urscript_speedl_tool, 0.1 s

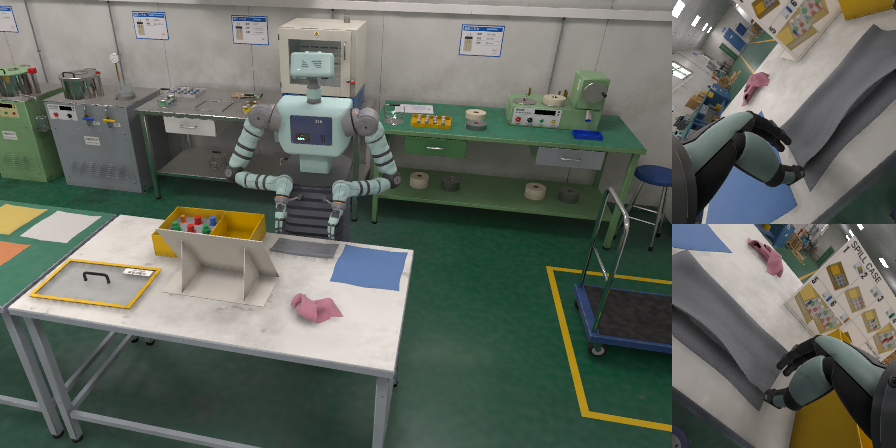R -236 1171 1970, 0 100 0, -24 0 -97, 31, tips 12 18 105, 18 61 105, 3 61 106. L -7 1171 1923, 0 100 0, 24 0 97, 32, tips 13 -17 104, 18 -61 105, 3 -62 105. Base. Camera 1232, 0 50 87, 100 -1 0

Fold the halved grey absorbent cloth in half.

speedl(in_tool([-0.003, -0.007, -0.038, 0.00, 0.00, 0.00]), a=5) # right
rq_move(148) # right
set_thumb([0.000, 0.000, 0.000]) # right
set_index([0.000, 0.000, 0.000]) # right
set_middle([0.000, 0.000, 0.000]) # right
speedl(in_tool([-0.005, 0.002, -0.042, 0.00, 0.00, 0.00]), a=5) # left
rq_move(144) # left
set_thumb([0.000, 0.000, 0.000]) # left
set_index([0.000, 0.000, 0.000]) # left
set_middle([0.000, 0.000, 0.000]) # left
set_base([0.000, 0.000, 0.00])
